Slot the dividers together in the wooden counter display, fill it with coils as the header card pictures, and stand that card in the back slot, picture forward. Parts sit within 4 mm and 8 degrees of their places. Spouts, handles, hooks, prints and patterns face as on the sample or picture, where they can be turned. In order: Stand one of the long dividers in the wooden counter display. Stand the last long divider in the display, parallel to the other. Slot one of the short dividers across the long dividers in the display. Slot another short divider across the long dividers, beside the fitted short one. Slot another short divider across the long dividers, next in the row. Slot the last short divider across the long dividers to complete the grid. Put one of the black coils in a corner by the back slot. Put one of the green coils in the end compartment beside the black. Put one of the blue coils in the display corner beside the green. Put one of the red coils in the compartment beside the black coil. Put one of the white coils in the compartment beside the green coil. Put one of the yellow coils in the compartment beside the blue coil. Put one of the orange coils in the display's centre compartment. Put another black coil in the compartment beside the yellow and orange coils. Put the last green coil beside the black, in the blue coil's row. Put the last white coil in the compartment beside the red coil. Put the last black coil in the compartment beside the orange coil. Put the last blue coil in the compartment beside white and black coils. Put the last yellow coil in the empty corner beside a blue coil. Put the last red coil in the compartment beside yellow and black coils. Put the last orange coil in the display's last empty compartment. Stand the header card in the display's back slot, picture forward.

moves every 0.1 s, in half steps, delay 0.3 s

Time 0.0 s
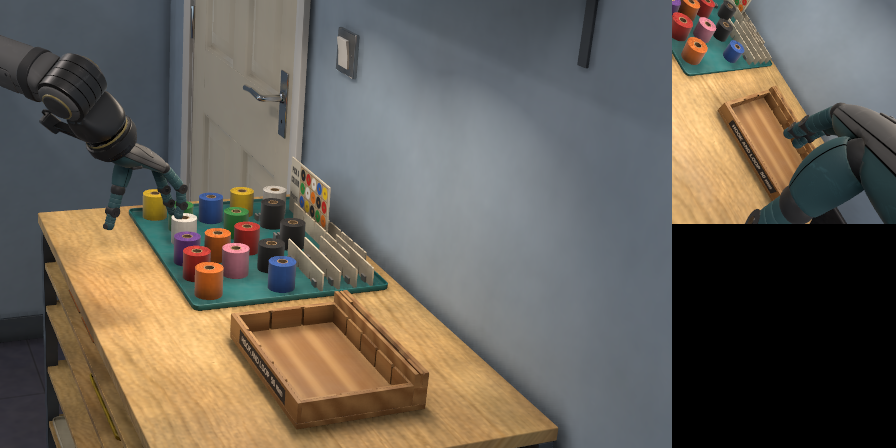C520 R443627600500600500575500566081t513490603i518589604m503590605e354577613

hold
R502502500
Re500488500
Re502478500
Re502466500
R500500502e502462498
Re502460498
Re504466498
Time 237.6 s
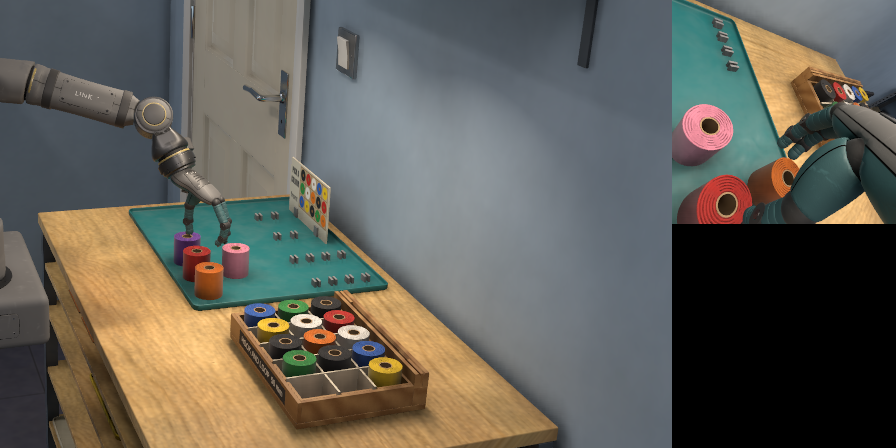C520 R452673706501600501585499447057t512505604i518575605m503574605e353609702

hold
hold
hold
hold
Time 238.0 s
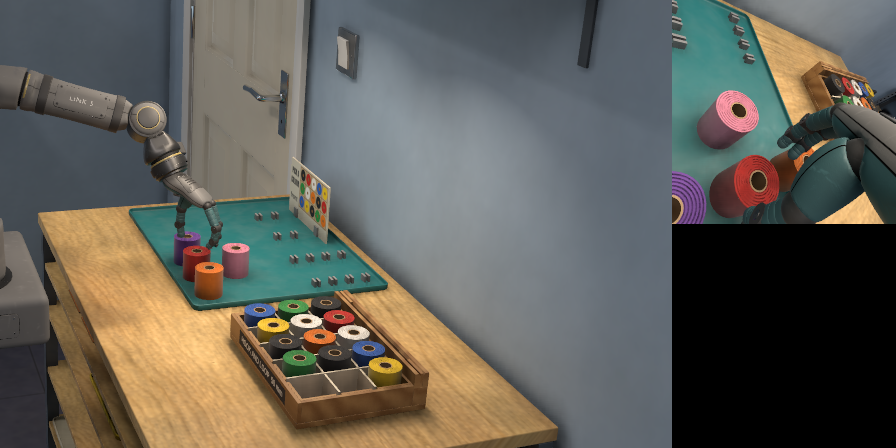C520 R449676710500600500585500448057t512505604i518575605m503574605e350612702

hold
hold
R503500497
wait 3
R501512498
R501526498t500503500i500497500m501497500
R501538498t500506500i500495500m501495500
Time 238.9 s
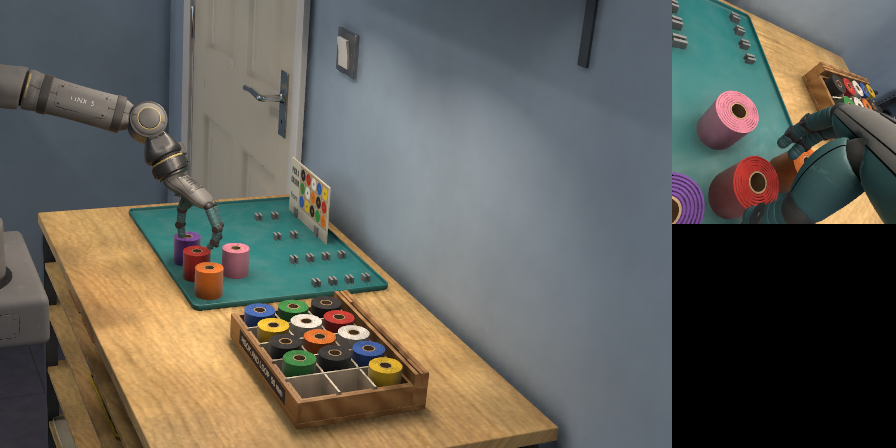C520 R449676710500600500585500448057t512505604i518575605m503574605e351612702

R500538498i500495500m500495500
R500526500t500505500i500495500m500495500
Rt500505500i500495500m500495500
Ri500495500m500495500
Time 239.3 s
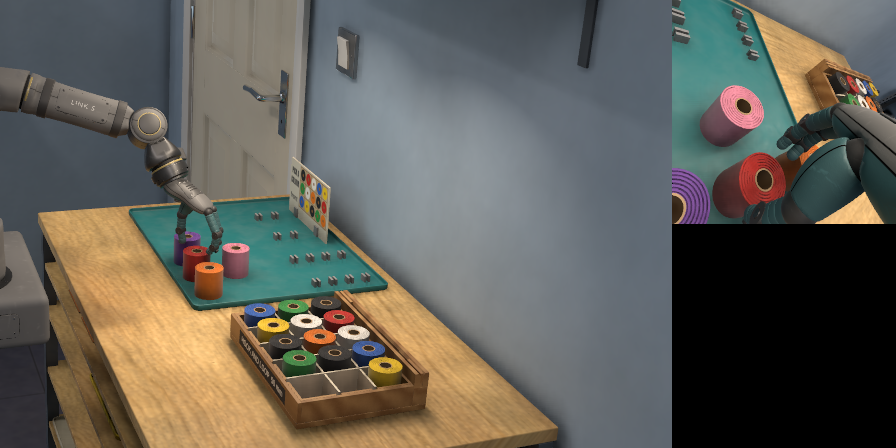C520 R449680710500600500585500448052t512507604i518572605m504572605e351613703

R501500498t500502500i500498500m500499500
Rt501509499i499495499m500498499
Rt501516498i499492499m500497499
Rt501517498i499491499m500495499
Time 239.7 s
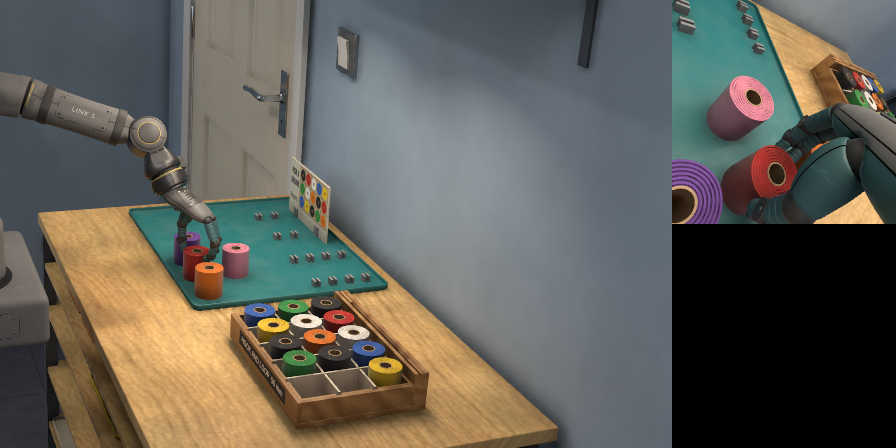C520 R449683710500600500585500448044t513511604i518567605m503567605e352614703

Rt501518497i500489499m500494499
R502486500t501517497m500493499
R502460500i500488498e493492496
R506428490
R515402476
R531408449
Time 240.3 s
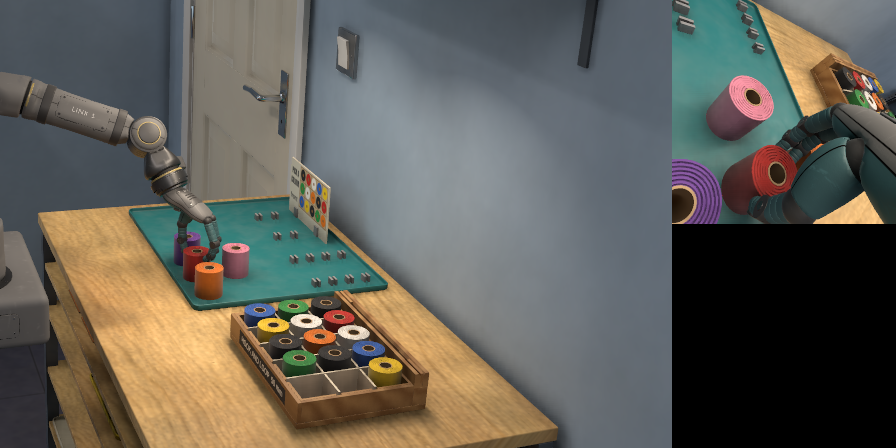C520 R449683710500600500585500448042t513512604i518567605m503566605e352614703

R552436419
R567468397
R574486385
R575494380500498500500e576462489
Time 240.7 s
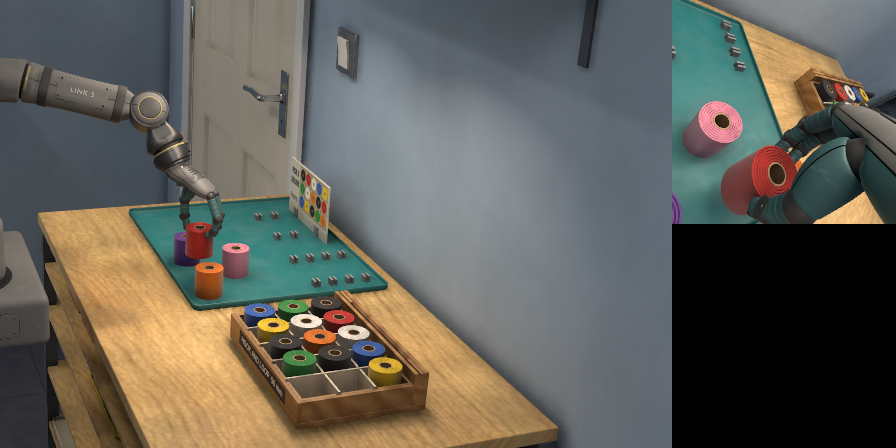C520 R451669707500600500585500448042t512512604i518566605m503566605e351609701

R575496378
R575498380
R573498381
R575498380
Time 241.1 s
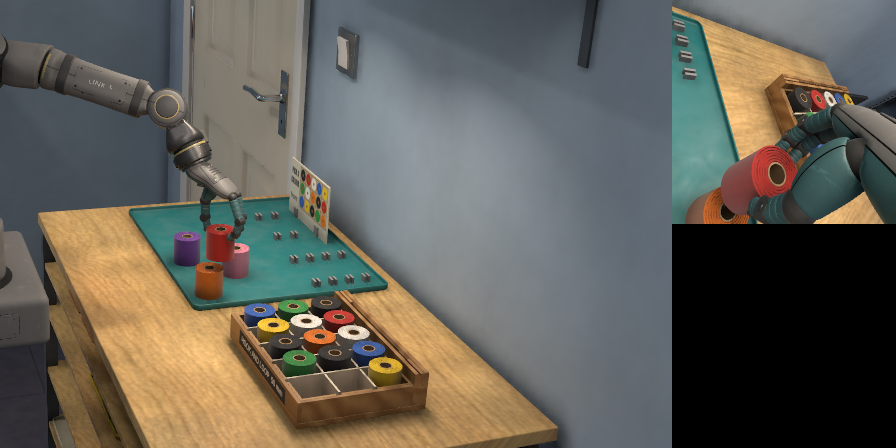C520 R462665689500600500585501448042t512512604i518566605m503566605e362601699

R573496381500498498500
R575496380
R573496381
R575496380e596490439
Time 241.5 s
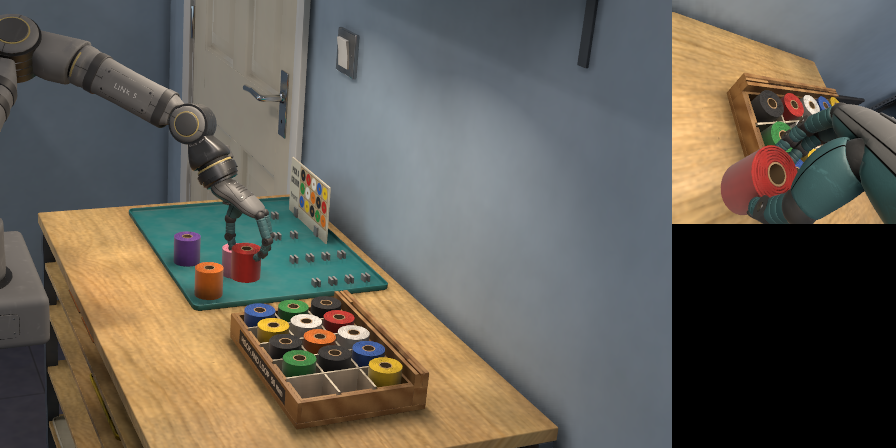C520 R474664669499600500586501449042t512512604i518566605m503566605e377594694

R575496380500498500500
R575496380
R573496381
R573496381
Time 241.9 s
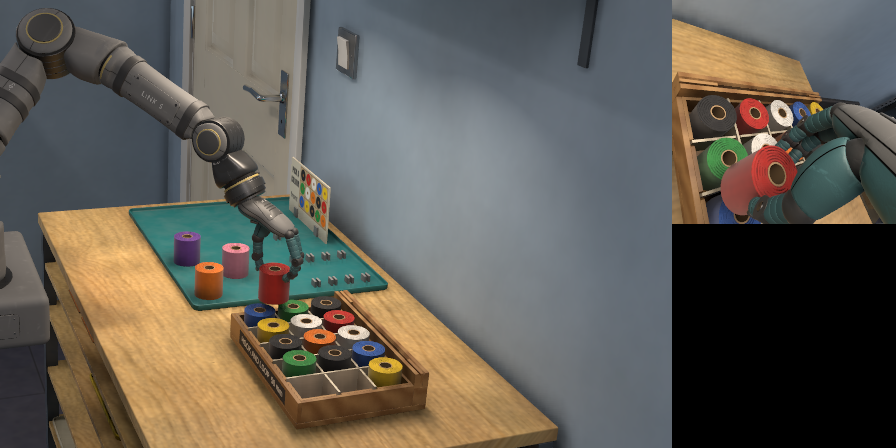C520 R489664646500600500586500450042t512512604i518566605m503566605e398590682

R573496381
R573498381500498498500
R573498381e573550414
R563506396
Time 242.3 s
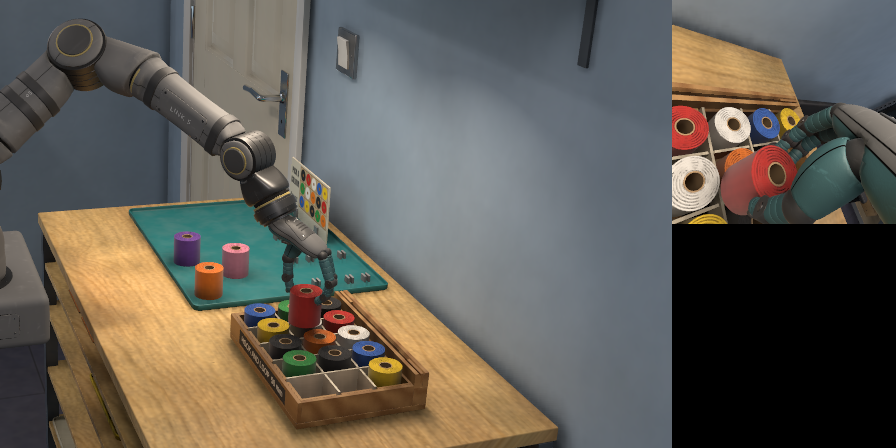C520 R501663626499600500587501450042t512512604i518566605m503566605e412593669

R547520424
R526526456
R512520481
hold
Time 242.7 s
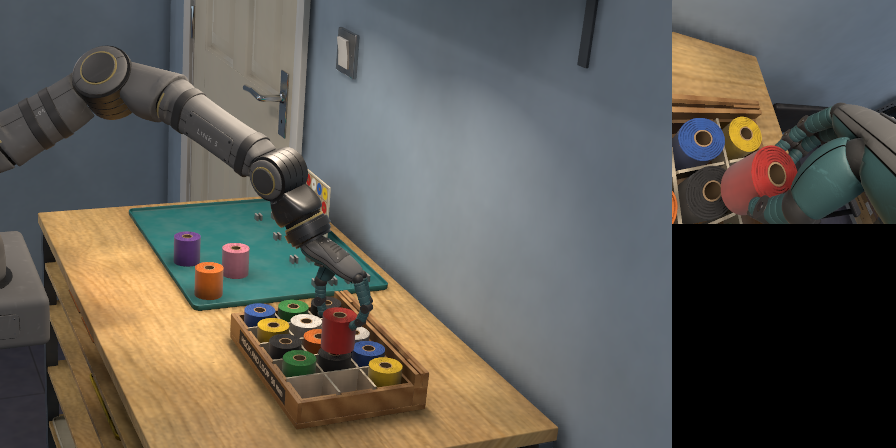C520 R513664607500600500587500451042t512512604i518566605m503566605e423601655

hold
hold
hold
hold
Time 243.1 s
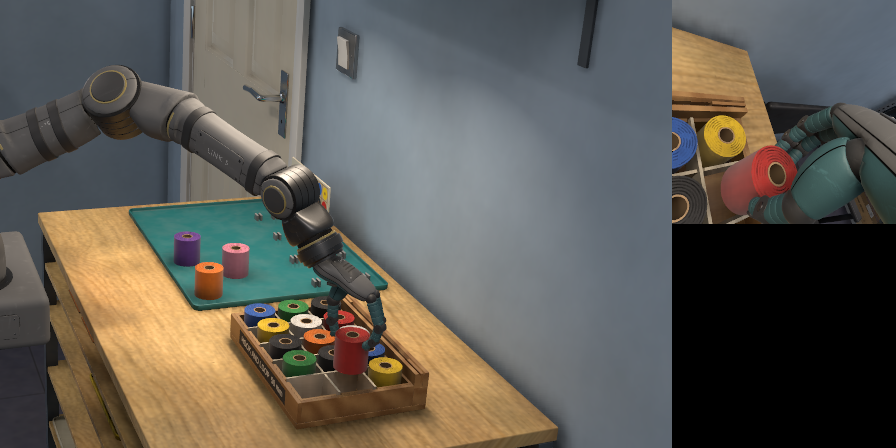C520 R515667603500600500587500451041t512512604i518566605m503566605e425603653

hold
R499498502
hold
hold
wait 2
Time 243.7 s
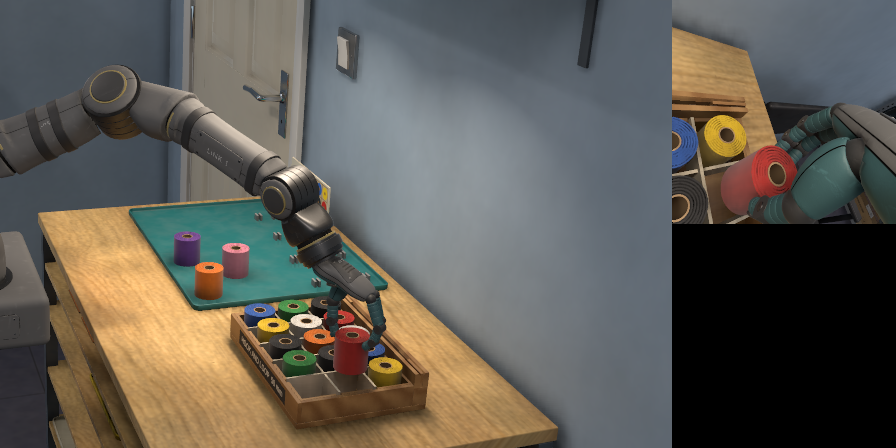C520 R515667604500600500587500451041t512512604i518566605m503566605e425603653

R502506500
R502516500
R502526500
R500536500
R500544500
R500550500
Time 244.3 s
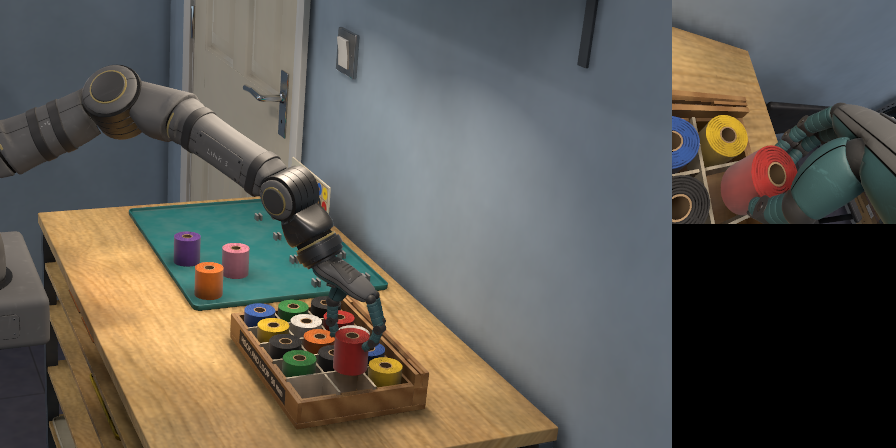C520 R515668604500600500587500451041t512512604i518566605m503566605e425603653

R500552500
R500548500
R500532500
hold
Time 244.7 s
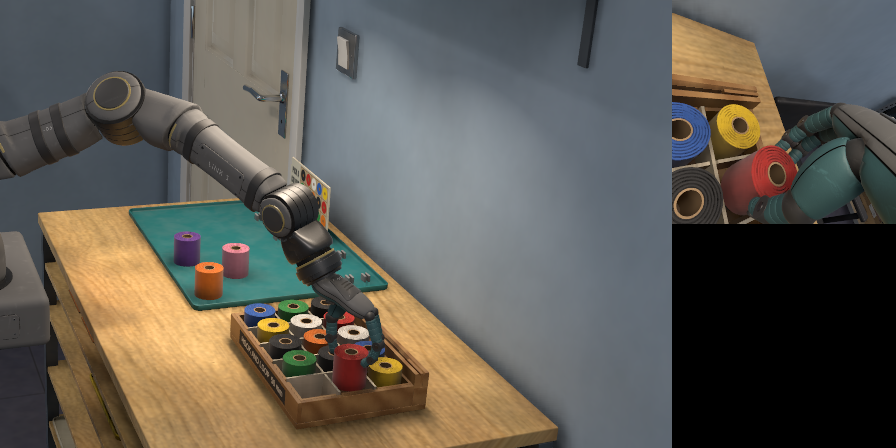C520 R515674604500600500587500451041t512512604i518566605m503566605e426605653

hold
hold
R500498500t500509499i499495499m501497499
Rt501500500i500499500m500499500
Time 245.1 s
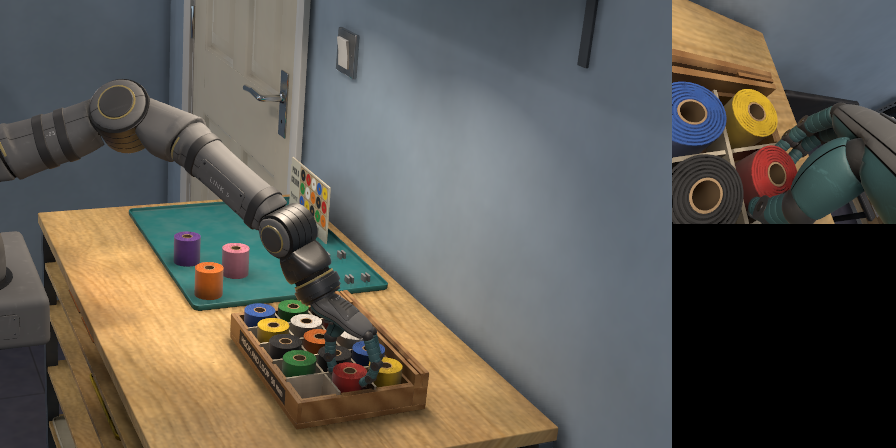C520 R515681604500600500587500451041t512512604i518566605m503566605e427608652

Rt500499500i500501500m500501500
Rt500499500i500502500m500502500
R500498500t500499500i500502500m500503500
Rt500498500i500503500m500503500
Rt500497500
Rt500498500m500502500
R500486500
R499460502
R486444520t500497500i500504500m500504500
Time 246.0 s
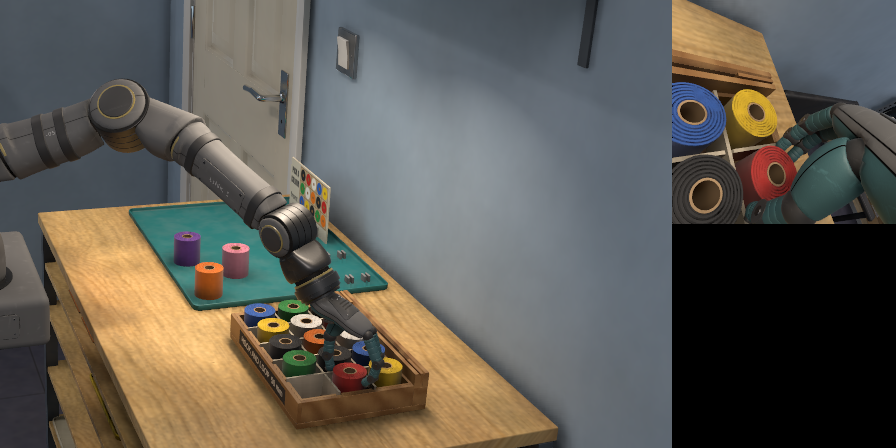C520 R515681604500600500587500451050t512508604i518571605m503570605e427608652

R465444550
R444460582e448444573
R431478604
R425492612500502502500
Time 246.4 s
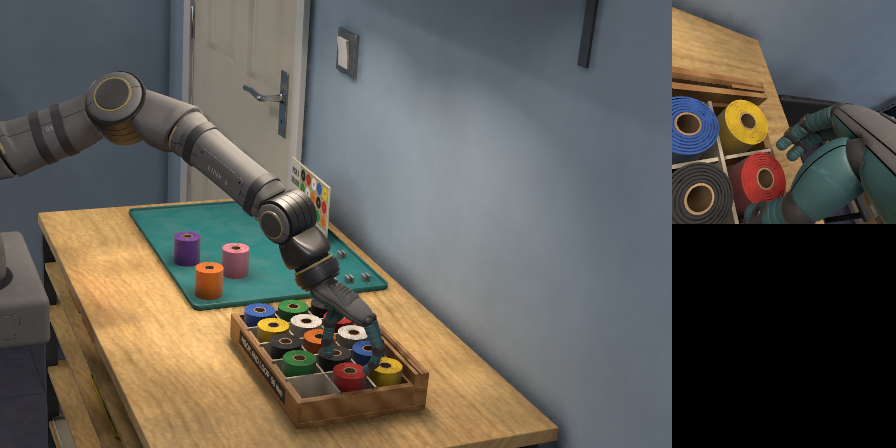C520 R513673607500600500587500451056t512505604i518574605m503574605e424603655

R425500612
R423504612
R423504614500502502500
R423502614
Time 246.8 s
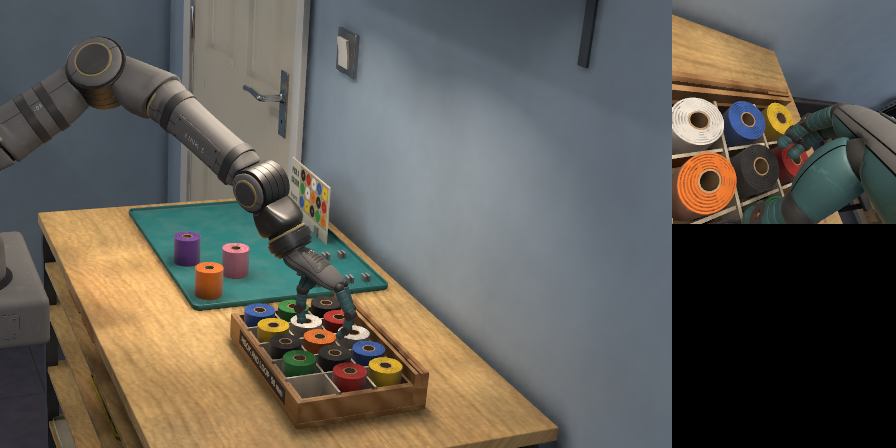C520 R503671622501600500587499451057t512505604i518574605m503575605e416596666

R423502614e411502580
R425502614500502500500e406510579
R423504614
R425502614
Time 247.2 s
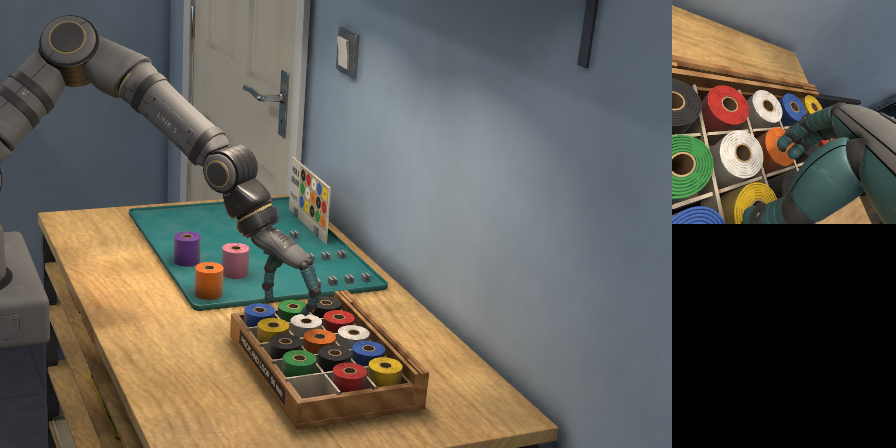C520 R490671641500600500587500450057t512505604i518575605m503575605e403591678

R425502612500502502500
R425502612
R425502612
R425502614
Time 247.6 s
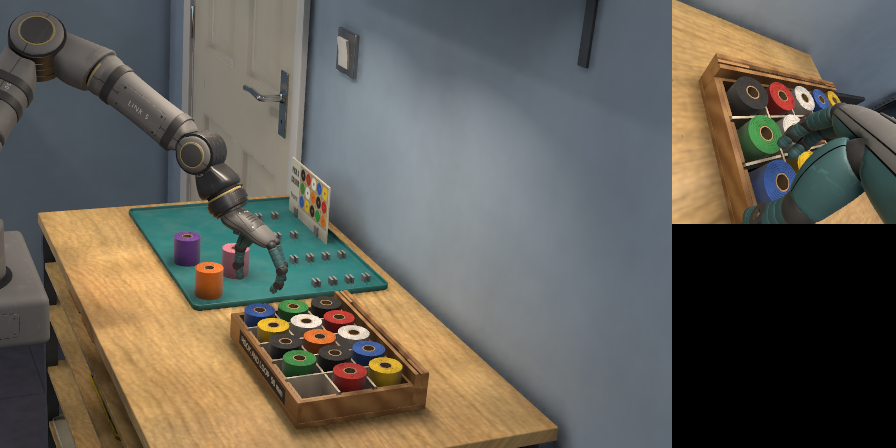C520 R477672661501600500586500449057t512505604i518575605m503575605e386593691

R425504612500502502500e400550527
R434512597e419550520
R452524572e444542514
R471528542e471526509
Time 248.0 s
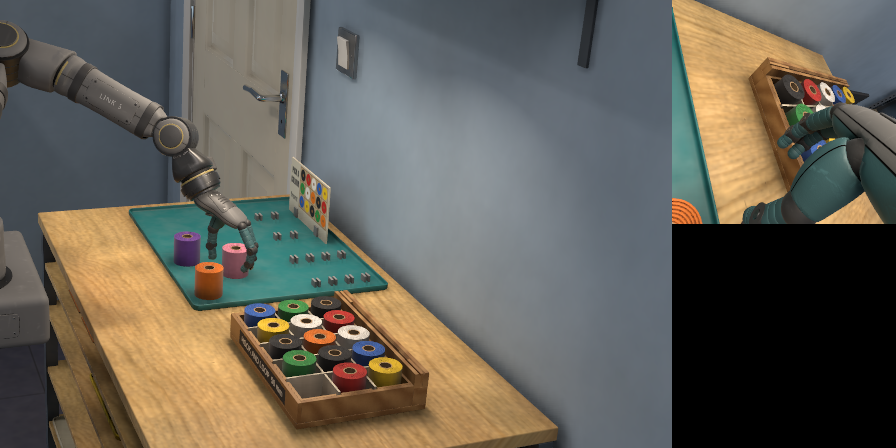C520 R463672682500600500586500448057t512505604i518575605m503575605e365600699

R488520519e489514505
R498508507500500500500e499506502
hold
hold
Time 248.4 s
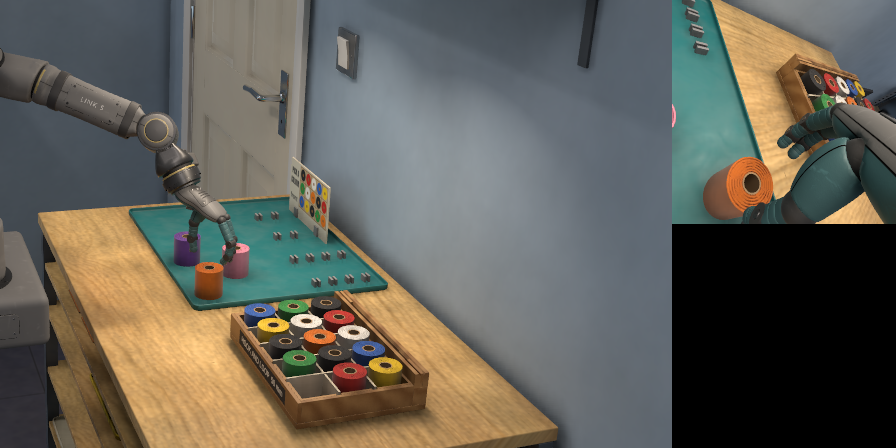C520 R456676692500600500585500448057t512505604i518575605m503575605e357606701

hold
R501500498
R501502498
R501514498
R503528497t500503500i500496500m500497500
R503536497t500505500i500494500m500495500
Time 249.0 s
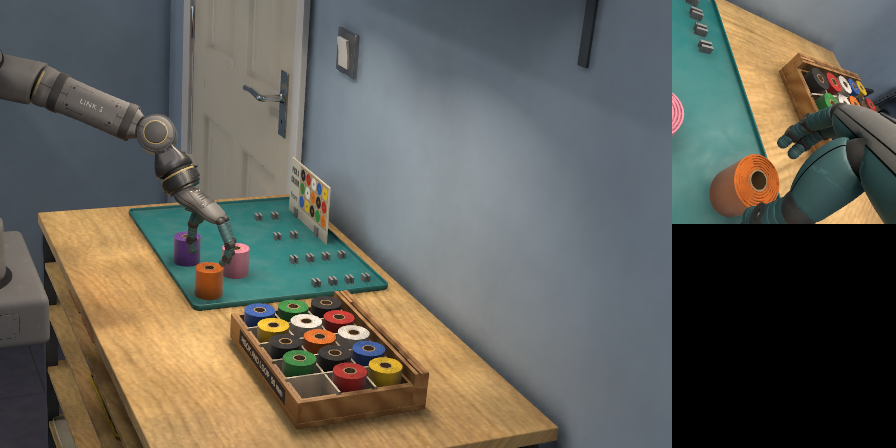C520 R456676692500600500585500448057t512505604i518575605m503575605e357607701

R501536498t500505500i500494500m500495500
R502526500t500505500i500494500m500495500
Rt500504500i500495500m500495500
Rt500499500i500498500m500495500
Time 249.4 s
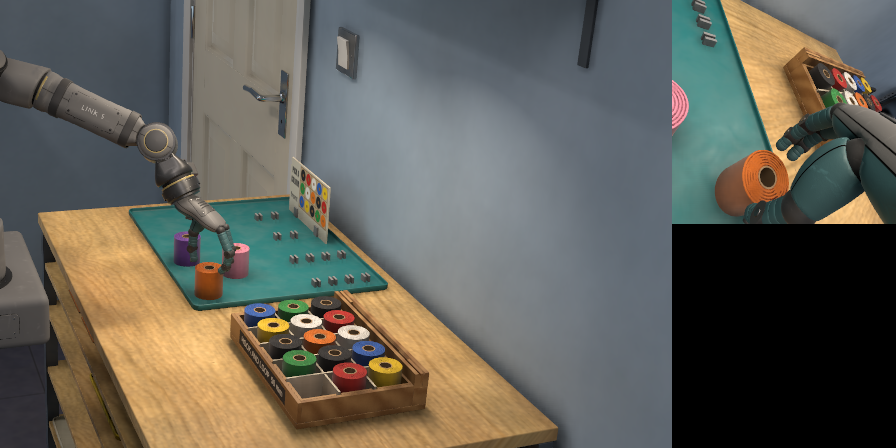C520 R456681692500600500585500448050t513508604i518570605m503571605e358608702

Rt500499500i500501500m500495500
R500500498t500503500i499498500m500499500
Rt501511499i499494499m500499499
Rt501517498i499490499m500497499
Rt501517498i500489499m500495499
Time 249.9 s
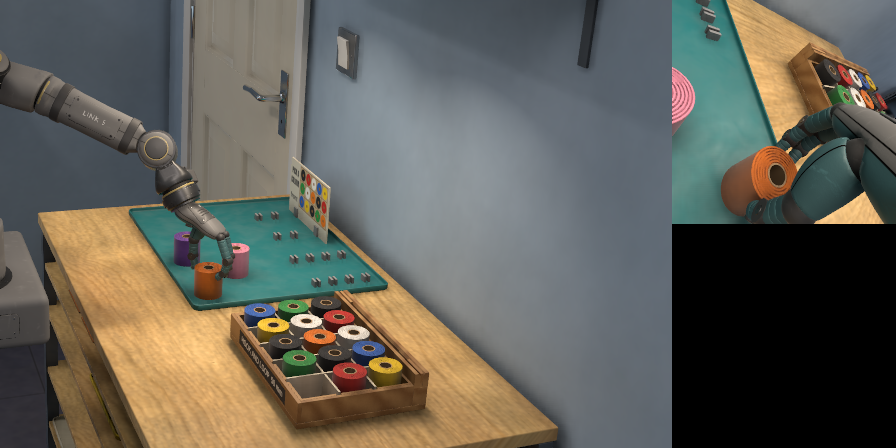C520 R456683692500600500585500448045t512509604i518567605m503566605e359609703

Rt501517498i500488499m501493499
Rt501517497i500488498
R503500497
hold
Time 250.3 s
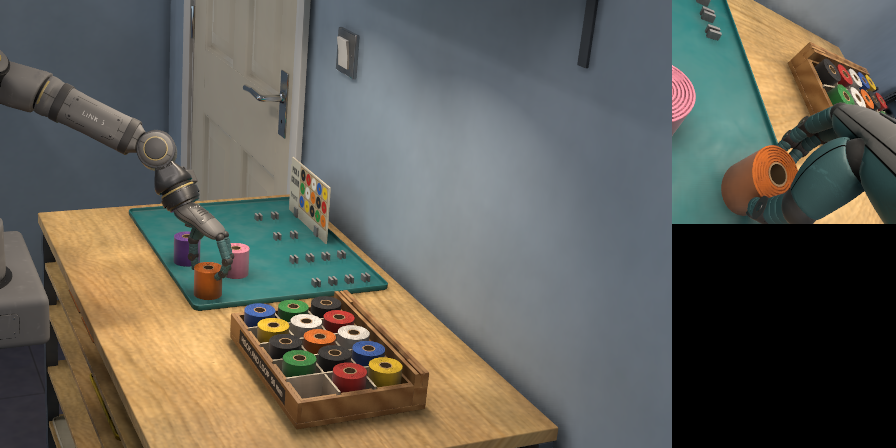C520 R456683692500600500585500448042t513512604i518566605m503566605e359609703

hold
hold
R503472497
R506444490
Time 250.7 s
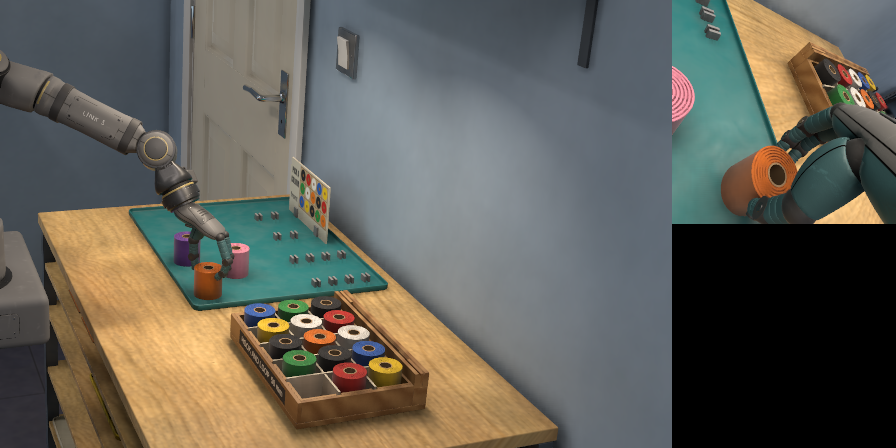C520 R456683692500600500585500448041t513511604i518565605m504565605e359609703

R514414472
R526406448
R546424420
R561450398
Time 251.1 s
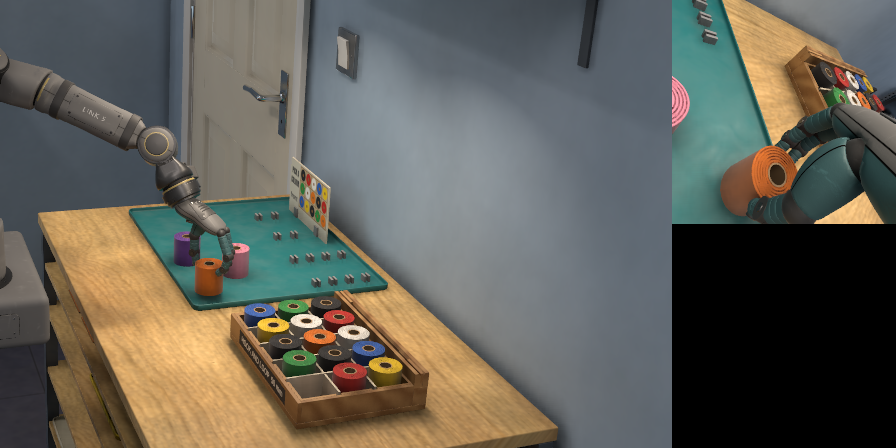C520 R457678691500600500585500448041t512511604i518565605m504565605e358605701

R570476384498498500500
R568490378e591456467
R561496371e590456457
R556496369500498500500e588456447
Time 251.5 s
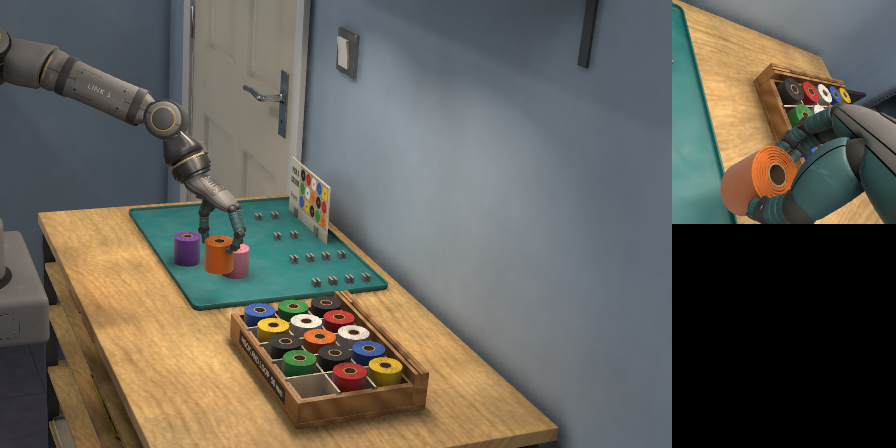C520 R463666681500600500585500448041t512511604i518565605m504565605e364598698

R554496369
R556496370
R559496372500498498500
R561496373
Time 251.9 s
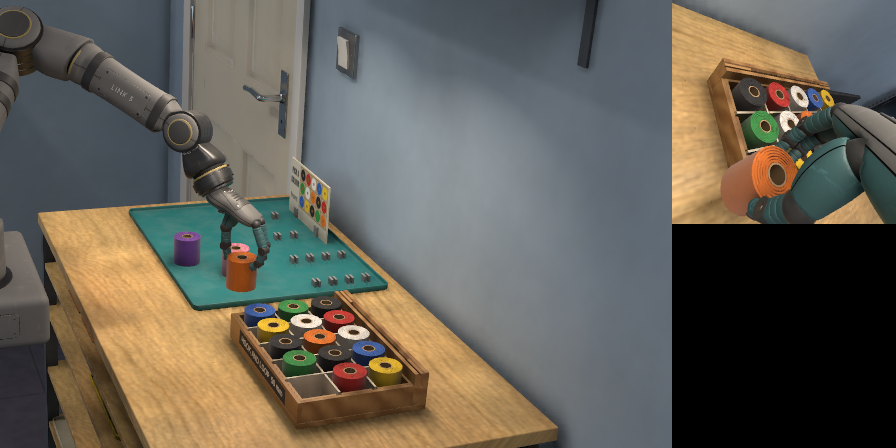C520 R473665660499600500586500449041t512511604i518565605m504565605e379590691

R561494373
R563494373500498500500
R563494373e579512420
R563496373e577522421
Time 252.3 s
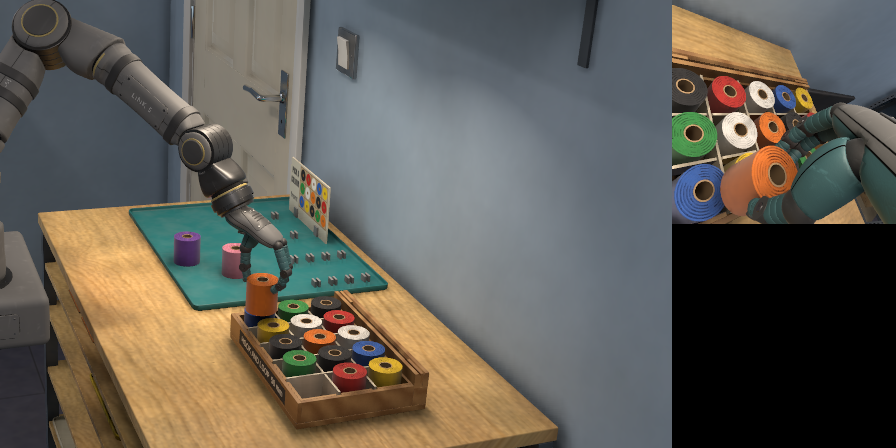C520 R483665638499600500586500450041t512511604i518565605m504565605e394585678

R561496373e573530422
R558500378500498498500e567536421
R546512402
R531526433
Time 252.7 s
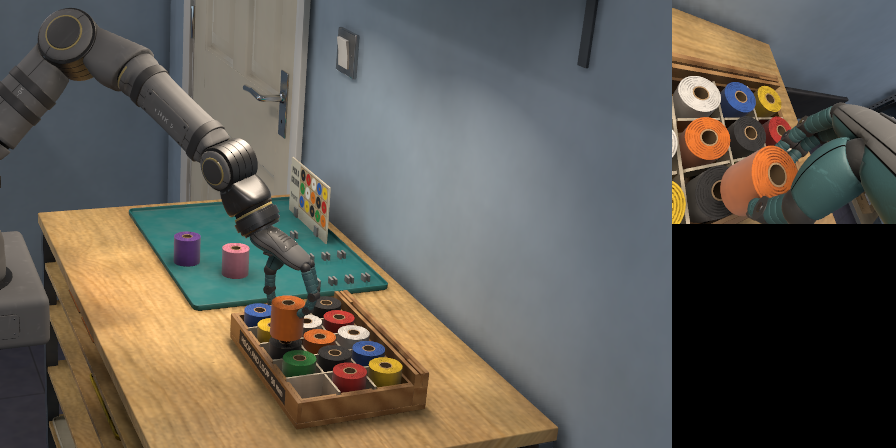C520 R493664617499600500587501451041t512511604i518565605m504565605e408586665

R516524465
hold
hold
hold
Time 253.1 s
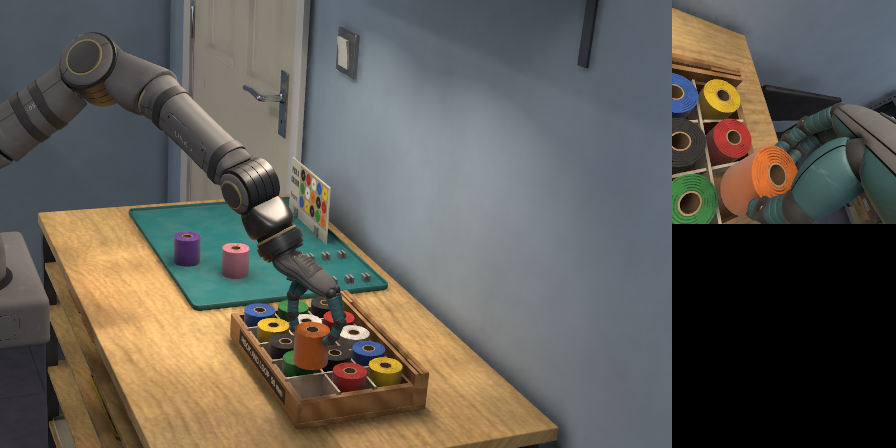C520 R502665600499600500587501452041t512511604i518565605m504565605e418592653

hold
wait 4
R500506502
R500514502t502518497
R500524502
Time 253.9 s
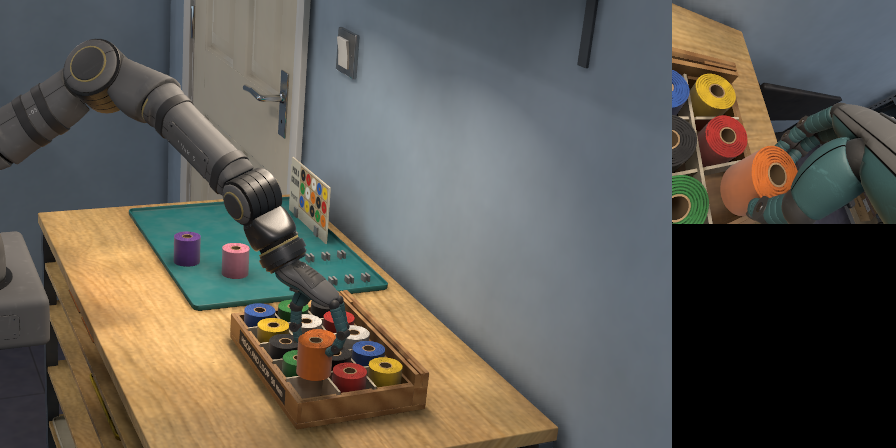C520 R503667598500600500587500451041t512511604i518565605m504565605e419593652

R500534500
R500544500
R500552500
R500552500
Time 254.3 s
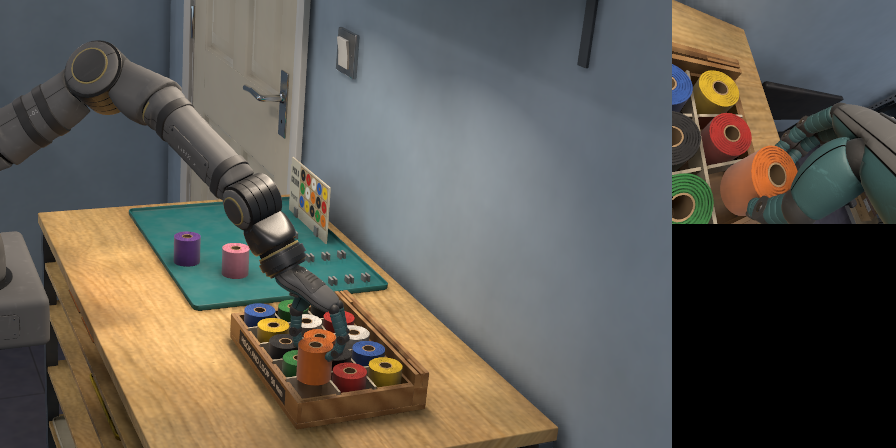C520 R503670598500600500587500451041t513511604i518565605m504565605e420594652

R500546500
R500530500
R500516500
hold
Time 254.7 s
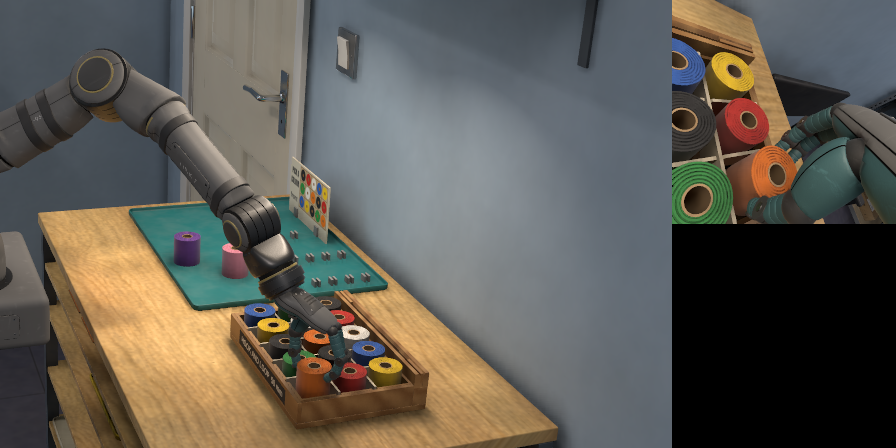C520 R503679598500600500587500452041t513511604i518565605m504565605e422597650

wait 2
Rt501509499i500495499m500497499
R500498500t500499500i500499500m500499500
Ri500501500m500501500
Rt500499500i500502500m500502500
Rt500499500i500502500m500503500
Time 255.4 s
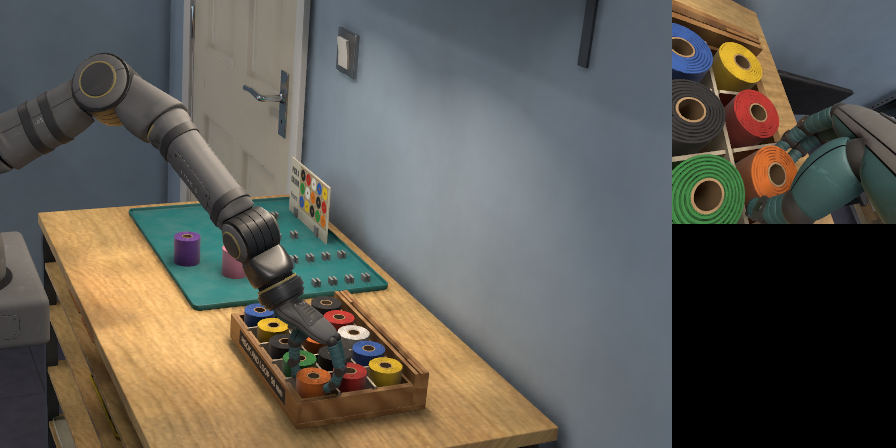C520 R503681598500600500587500451042t513511604i518566605m504565605e422597649

Rt500498500i500503500m500503500
Rt500497500i500503500m500503500
Rt500499500m500503500
R500484500i499502500
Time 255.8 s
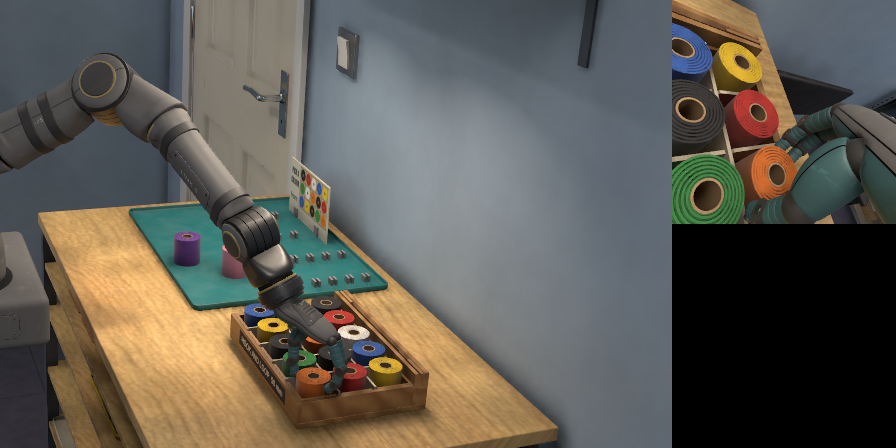C520 R503681598500600500587500451047t513508604i519568605m504568605e422597649

R500460502
R503428512502498500500t500506500i499494500m500494500
R505404530501494498500t500512500i500488500m500488500
R508402558501488498500t500512500i500488500m500488500
R512422590499482496500t500511500i500488500m500488500e462466545
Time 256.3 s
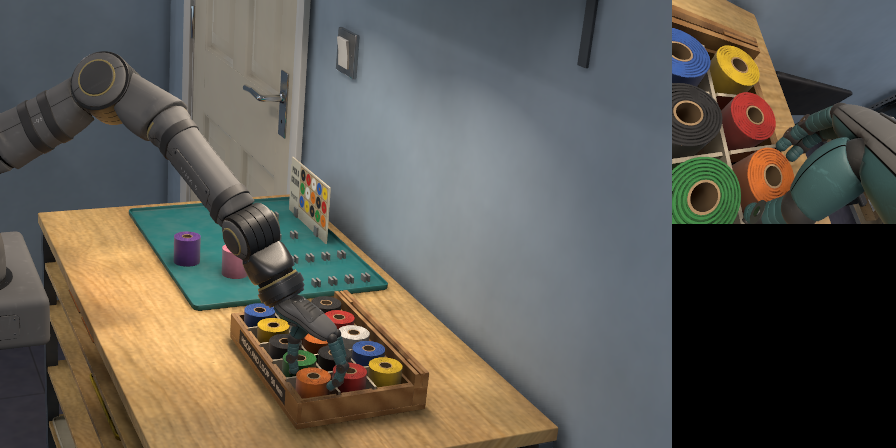C520 R503677598500600500587500452051t513507604i518571605m504571605e421595650

R516452615499476494500t500510500i500495500m500495500e465474548
R518476631499474494500t500503500i500494500m500495500
R519492635500472494500t500504500m500497500
R519496635500472494500t500501499i500498499m500498499
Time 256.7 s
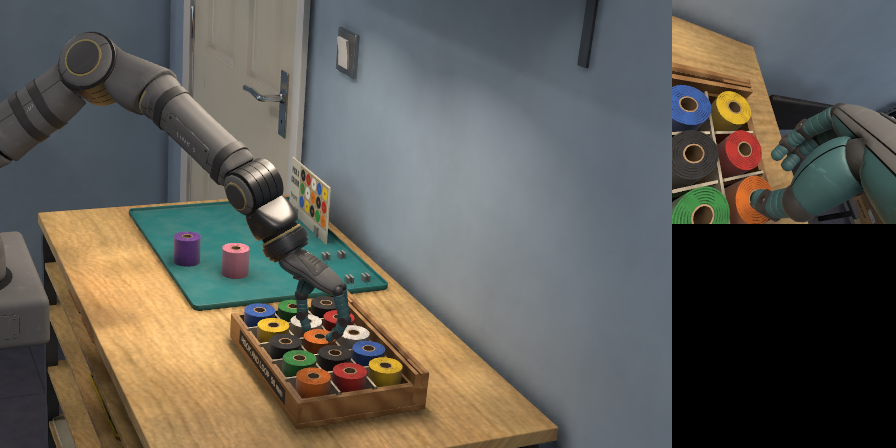C520 R504664606501600500590499456026t513519605i518558605m504558606e416590654

R519498635500470494500t500508498i500495499m500497499
R519496635500472494500t500501500i500499500m500499500
R520496637500472494500t500506499i500496499m500498500
R519496635500472494500t501510497i500494498m500496499
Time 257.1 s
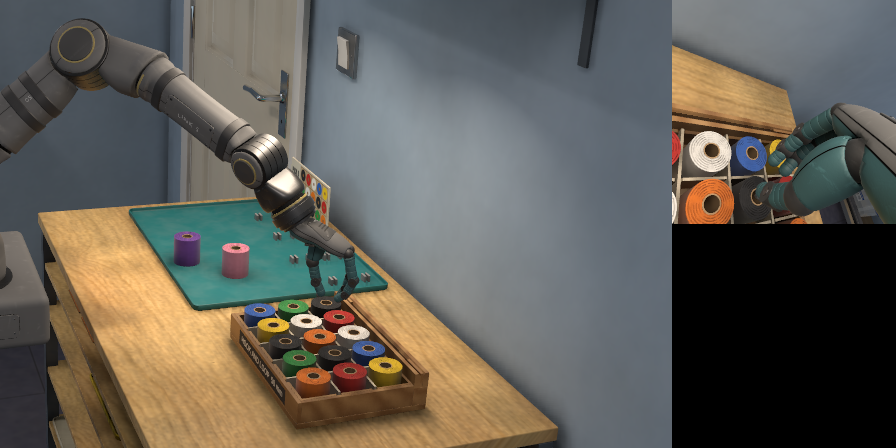C520 R507661629505600500596495471015t513525605i518552605m504553605e411588662

R519498635500472492500t500499500i500502500m500501500
R519496635500470492500i500505501
R519498635500470494500t499493502e498520533
R519496635500472494500i500502501
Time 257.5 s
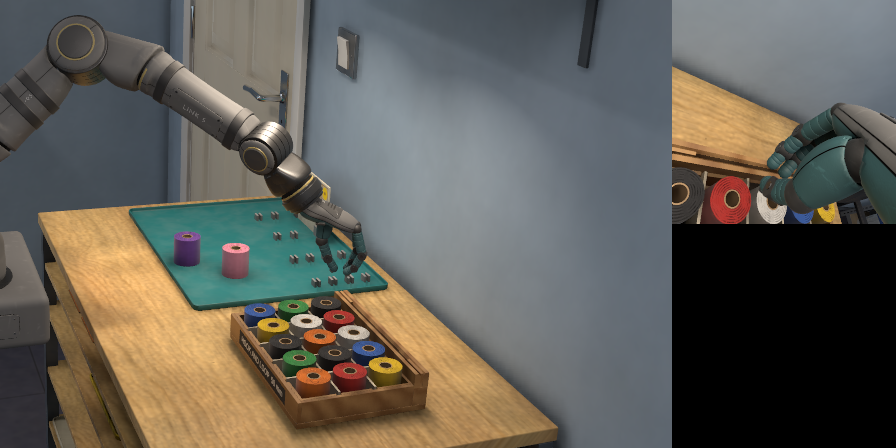C520 R511660652508600501599492487005t513532603i518547604m504550605e409588667

R519496635500472494500
R519498635500472494500
R519498633500472492500
R519498633500472492500
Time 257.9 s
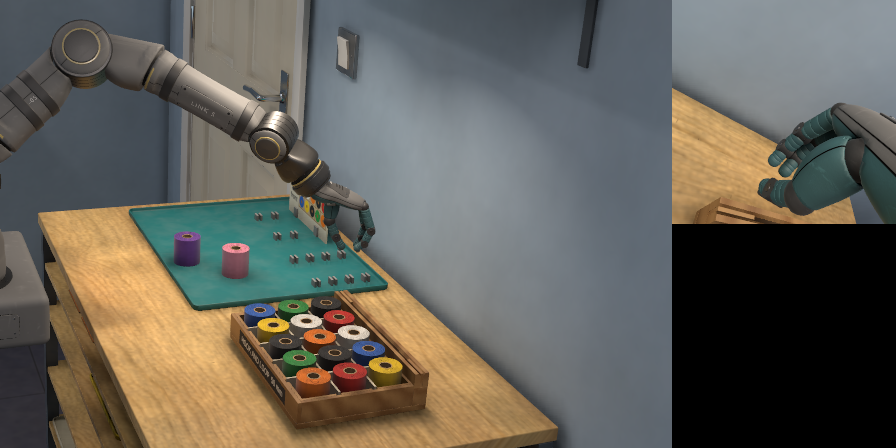C520 R514660675512599503599488504013t513527604i518552605m504552605e408591672

R519496635502472491500
R519496633500470494500
R518496621500474494500
R515498599501478496500
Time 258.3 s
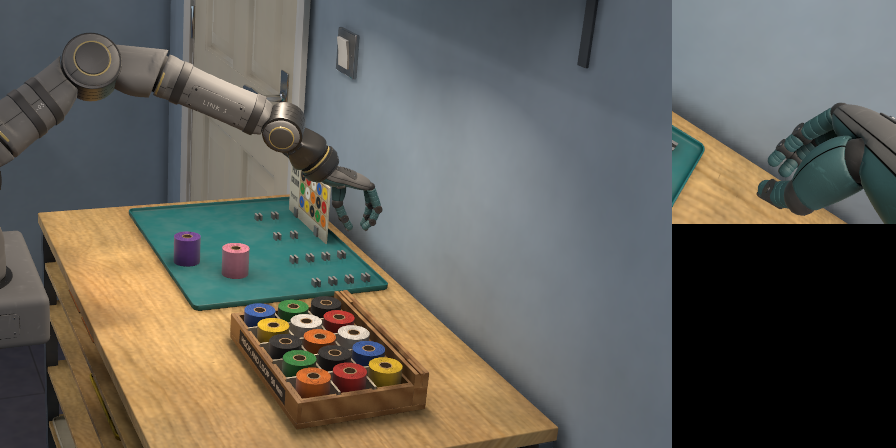C520 R518659701516599505596483522013t513526604i518552605m504552605e411599678

R511498567501486496500
R505498536
R503498514501496498500
hold
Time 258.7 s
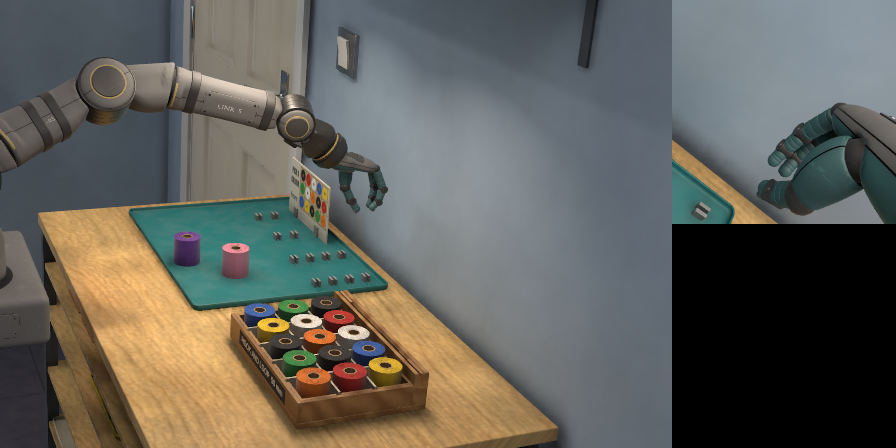C520 R520659719518598507592481535013t513526604i518552605m504552605e415607680

hold
hold
hold
hold
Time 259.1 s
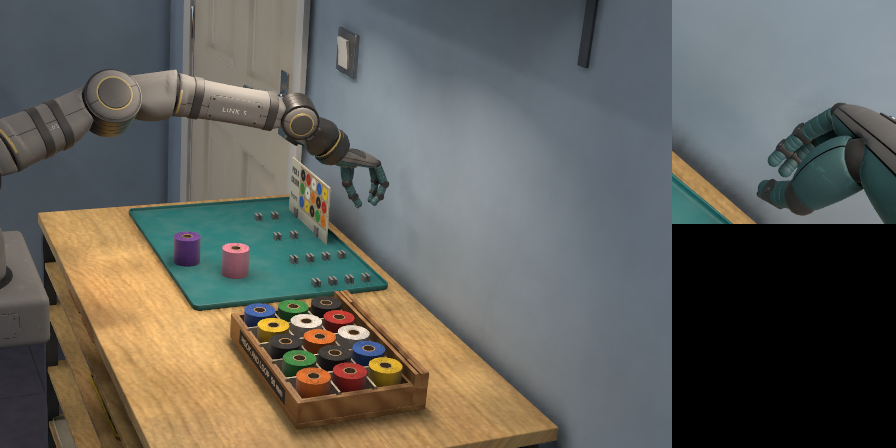C520 R521659724519598508590479538013t513526604i518552605m504552605e416611680

R499498496
hold
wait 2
B500501500
B500507500
